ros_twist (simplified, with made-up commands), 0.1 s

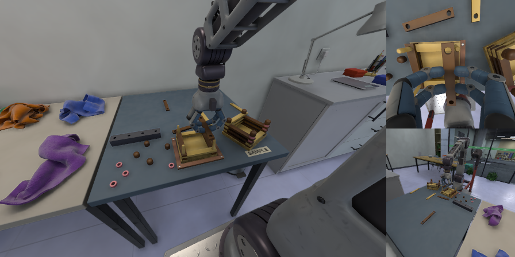R 654 -5 84, 0 0 -100, -12 -99 0, 14, tips 18 -17 130, 18 13 130, -18 14 130, -18 -16 130. Base. Head -20 39. Camera 330 161 375, 73 -27 -63, -34 -94 0

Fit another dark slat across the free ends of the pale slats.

twist: {linear: {x: -0.009, y: -0.023, z: -0.034}, angular: {x: 0.00, y: 0.00, z: 0.00}}
gripper: {position: 0.000}
thumb: {thumb_x: 0.000, thumb_y: 0.000, thumb_z: 0.000}
index: {index_x: 0.000, index_y: 0.000, index_z: 0.000}
middle: {middle_x: 0.000, middle_y: 0.000, middle_z: 0.000}
ring: {ring_x: 0.000, ring_y: 0.000, ring_z: 0.000}
cmd_vel: {linear: {x: 0.000, y: 0.000}, angular: {z: 0.00}}
head: {pan: 0.00, tilt: 0.00}
